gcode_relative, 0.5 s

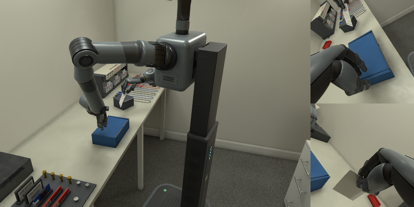R 491 -129 206, 38 38 -84, 60 59 54, 0, tips 17 39 123, 24 51 124, 6 52 124, -13 49 120. L 398 226 150, -10 3 -99, -41 91 7, 20, tips 17 -29 123, 25 -65 125, 6 -65 125, -14 -65 121. Base. Camera -387 1095 865, 42 -79 -45, -88 -47 2

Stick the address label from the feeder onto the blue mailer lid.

T1 G91 G1 X-9.9 Y48.9 Z1.8 A2.2 B-2.2 C20.4 S0.0
